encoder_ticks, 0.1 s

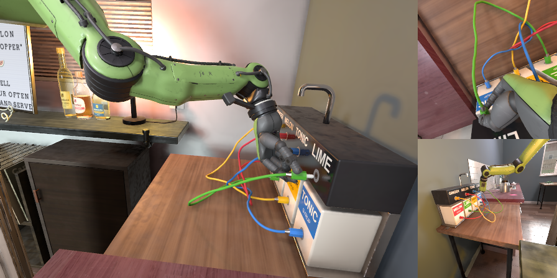R joints 15 38 72 -84 -80, 421 -599 195, -19 -93 -30, 27 25 -93, 5, tips 17 33 124, 16 61 125, 7 45 63, -10 43 56. Torso joints 934. Base. Camera 43 -767 393, 62 70 -34, 76 -65 5
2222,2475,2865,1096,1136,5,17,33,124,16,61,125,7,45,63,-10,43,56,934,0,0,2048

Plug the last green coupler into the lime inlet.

2228,2473,2859,1094,1110,0,17,46,120,18,48,120,7,46,63,-10,42,56,934,0,0,2048
